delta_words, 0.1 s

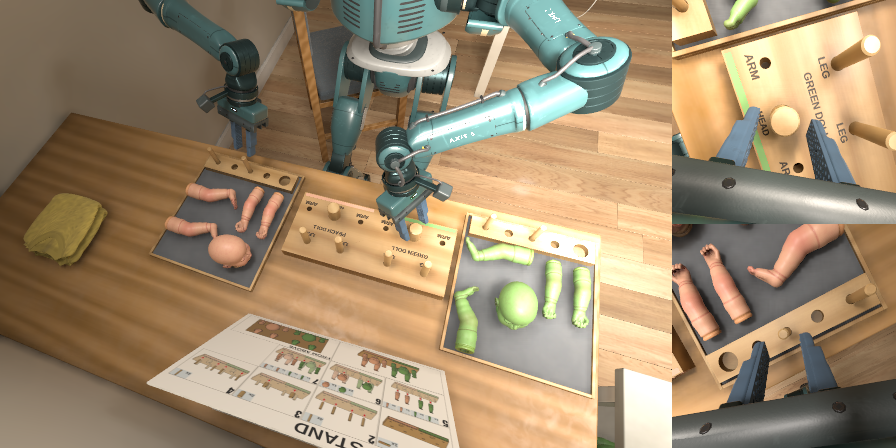R -275 648 533, -22 93 -30, -82 0 58, 32. L 110 685 324, 25 93 -27, -74 0 -67, 48. Base. Camera 755, -8 90 44, 100 8 0

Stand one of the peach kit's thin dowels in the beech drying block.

R left 5 down 22 near 7 L left 5 up 18 away 5 tipaway 0
